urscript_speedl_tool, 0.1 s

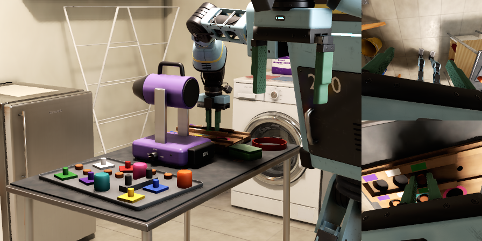R 121 438 2033, 0 100 0, 87 0 -50, 22. L 162 124 839, 0 100 0, -61 0 79, 110. Base. Camera 483, 0 20 98, 100 0 0

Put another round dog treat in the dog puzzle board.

speedl(in_tool([0.001, 0.005, 0.024, 0.00, 0.00, 0.00]), a=5) # right
rq_move(220) # right
speedl(in_tool([0.000, 0.000, 0.000, 0.00, 0.00, 0.00]), a=5) # left
rq_move(0) # left
set_base([0.000, 0.000, 0.00])
